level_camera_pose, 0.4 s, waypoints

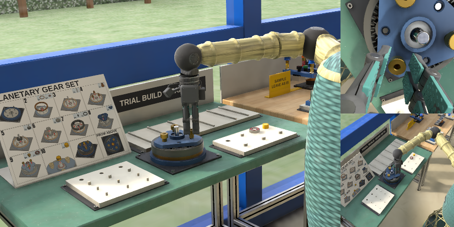R 41 501 1543, 0 100 0, 5 0 100, 31. Camera 615, -2 28 96, 100 6 0
R510625636500600500505500600031

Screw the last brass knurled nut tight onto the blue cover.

R510625636500600500497500600013
